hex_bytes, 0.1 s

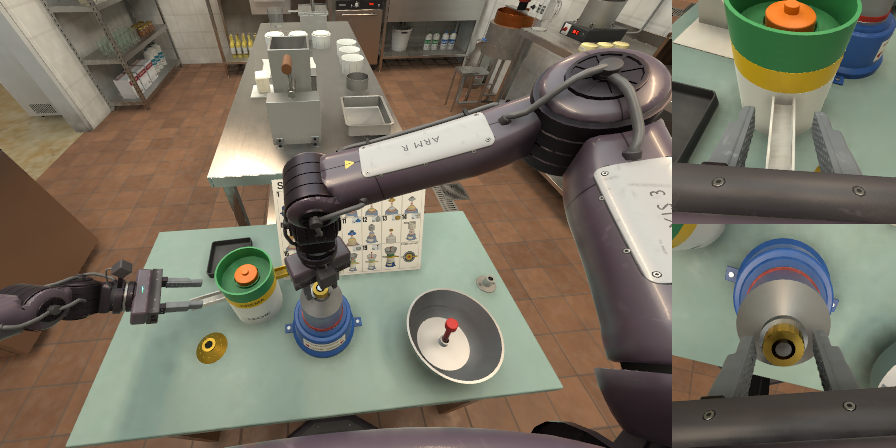R -31 506 266, 0 100 0, 89 0 46, 48. L -331 588 293, 82 50 29, 34 0 -94, 48. Base. Camera 717, 0 75 66, 100 0 0

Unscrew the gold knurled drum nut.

8008008007FA7FC800E9D80080080080080080090A800800800
